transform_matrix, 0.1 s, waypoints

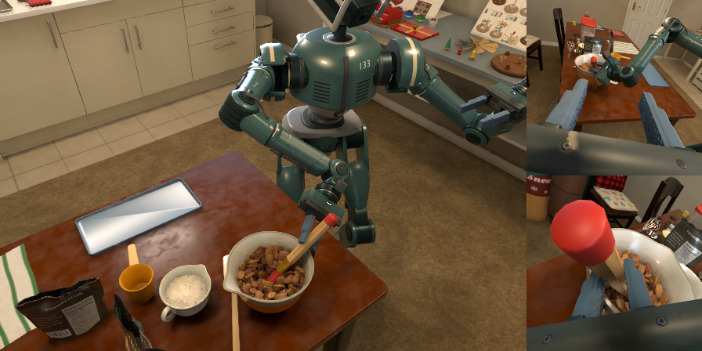R 608 -176 166, 83 -46 -32, -19 -76 62, 23. L 432 247 389, 25 -95 -17, -97 -25 0, 60. Base. Camera 1240 -327 922, -76 5 -65, 8 100 -1
right matrix: 0.531 -0.187 0.827 0.608 0.451 -0.764 -0.462 -0.176 0.718 0.618 -0.321 0.166; gripper: 0.023
left matrix: 0.046 -0.968 0.248 0.432 -0.168 -0.252 -0.953 0.247 0.985 0.003 -0.174 0.389; gripper: 0.060
base: 0.000 0.000 0.000

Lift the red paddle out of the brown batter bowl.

right matrix: 0.528 -0.182 0.829 0.608 0.451 -0.767 -0.456 -0.175 0.719 0.615 -0.323 0.165; gripper: 0.000
left matrix: 0.054 -0.968 0.246 0.432 -0.165 -0.252 -0.954 0.247 0.985 0.011 -0.173 0.389
base: 0.001 0.000 0.000
